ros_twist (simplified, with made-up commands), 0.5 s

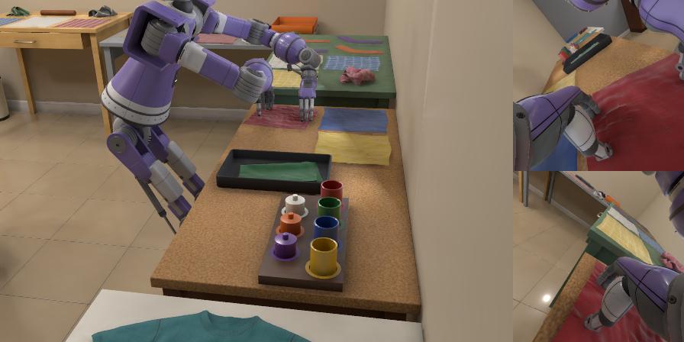R 320 206 822, 0 0 -100, 12 99 0, 65, tips 15 7 125, 21 87 126, 4 87 126, -13 88 121. L 493 166 821, 0 0 -100, -4 100 0, 65, tips 15 -7 125, 21 -87 126, 4 -87 125, -13 -87 121. Base. Camera 660 -1805 1541, -16 88 -44, 99 17 -2

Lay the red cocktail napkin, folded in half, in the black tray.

right_twist: {linear: {x: 0.000, y: -0.001, z: -0.016}, angular: {x: 0.00, y: 0.00, z: 0.00}}
right_gripper: {position: 0.065}
right_thumb: {thumb_x: 0.000, thumb_y: 0.000, thumb_z: 0.000}
right_index: {index_x: 0.000, index_y: 0.000, index_z: 0.000}
right_middle: {middle_x: 0.000, middle_y: 0.000, middle_z: 0.000}
right_ring: {ring_x: 0.000, ring_y: 0.000, ring_z: 0.000}
left_twist: {linear: {x: 0.000, y: 0.000, z: -0.013}, angular: {x: 0.00, y: 0.00, z: 0.00}}
left_gripper: {position: 0.065}
left_thumb: {thumb_x: 0.000, thumb_y: 0.000, thumb_z: 0.000}
left_index: {index_x: 0.000, index_y: 0.000, index_z: 0.000}
left_middle: {middle_x: 0.000, middle_y: 0.000, middle_z: 0.000}
left_ring: {ring_x: 0.000, ring_y: 0.000, ring_z: 0.000}
cmd_vel: {linear: {x: 0.000, y: 0.000}, angular: {z: 0.000}}
